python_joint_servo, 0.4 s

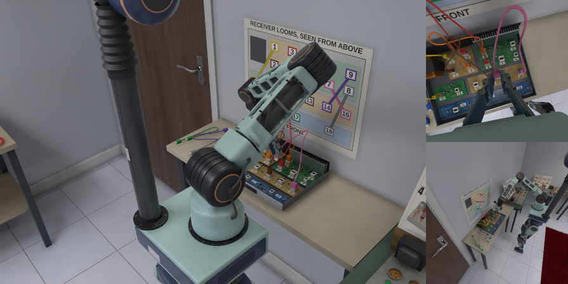R joints 7 59 58 105 -85 62 -88, 516 239 137, 31 -13 -94, -2 -99 13, 18. Torso joints 445. Base. Camera -427 -572 991, 52 65 -55, 75 -66 -6
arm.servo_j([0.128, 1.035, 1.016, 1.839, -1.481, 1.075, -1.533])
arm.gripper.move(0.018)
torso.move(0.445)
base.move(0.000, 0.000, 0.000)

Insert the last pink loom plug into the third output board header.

arm.servo_j([0.126, 0.964, 0.924, 2.067, -1.916, 1.020, -1.107])
arm.gripper.move(0.000)
